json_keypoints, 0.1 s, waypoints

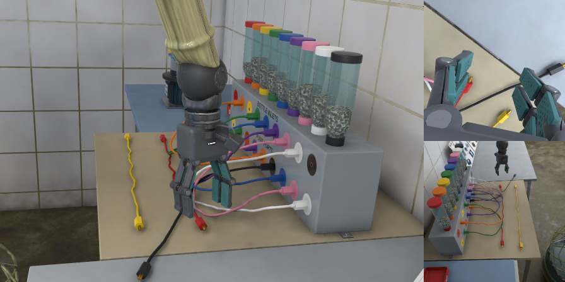R 608 -535 100, 4 -7 -100, -97 -26 -2, 70. Base. Camera 327 -1335 503, 32 89 -32, 94 -32 5
{"arm": {"points": [604.0, -527.0, 219.5, 651.7, -523.8, 100.6, 564.9, -546.8, 99.1]}, "base": [0.0, 0.0, 0.000]}

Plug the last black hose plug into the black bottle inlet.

{"arm": {"points": [567.8, -539.9, 212.7, 612.7, -549.7, 93.1, 523.0, -546.4, 92.9]}, "base": [0.2, 0.0, 0.001]}
